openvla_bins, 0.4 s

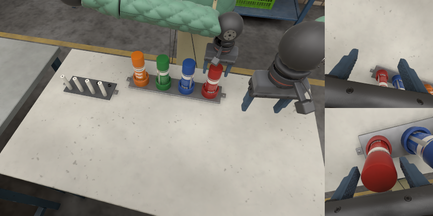R 215 -148 808, 2 53 85, -97 -19 14, 75. L 268 -3 540, 3 53 85, -100 -6 7, 75. Base. Camera 764, -3 -53 -85

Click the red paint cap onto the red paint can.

128 119 116 128 128 128 174 128 126 128 128 128 128 175 128 128 128
